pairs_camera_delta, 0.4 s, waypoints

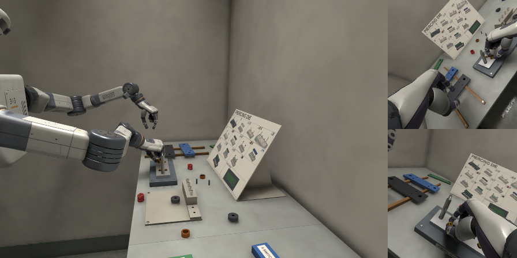R -162 137 1100, 14 82 55, 92 -31 23, 1, tips 16 35 124, 16 58 125, 7 44 67, -10 41 61, -22 40 55. L -232 -13 1278, 0 98 22, -98 -4 18, 11, tips 15 -28 124, 15 -66 125, 6 -43 74, -10 -40 66, -21 -39 59. Base. Camera 1209, 0 -98 -22

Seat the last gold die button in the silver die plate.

R: position x=+1 y=+0 z=+2 rotation rx=-9.1 ry=-1.4 rz=+6.3 grip=-1 thumb thumb_x=+1 thumb_y=+4 thumb_z=-1 index index_x=+0 index_y=-2 index_z=-1 middle middle_x=+0 middle_y=+0 middle_z=+0 ring ring_x=+0 ring_y=+0 ring_z=+0 little little_x=+0 little_y=+0 little_z=+0 | L: position x=+0 y=+0 z=+0 grip=-1 thumb thumb_x=+0 thumb_y=+0 thumb_z=+0 index index_x=+0 index_y=+1 index_z=+0 middle middle_x=+0 middle_y=+0 middle_z=+0 ring ring_x=+0 ring_y=+0 ring_z=+0 little little_x=+0 little_y=+0 little_z=-1 | base forward=+0 left=+0 turn_left=+0.0
